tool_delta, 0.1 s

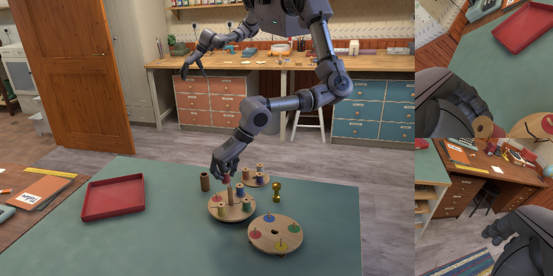R -116 488 1725, 0 100 0, -96 0 -30, 96, tips 15 -12 123, 26 105 124, 5 106 125, -16 106 122, -40 102 103. L 9 585 889, 0 100 -1, 98 0 20, 21, tips 14 -29 123, 22 -66 125, 5 -65 124, -12 -42 56, -28 -39 51. Base. Camera 763, -4 45 89, 100 9 0

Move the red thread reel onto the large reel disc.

R500500500500500500500 L452517520500501495485t502488497i499508498m500506498r500500500l500500500 B500500500
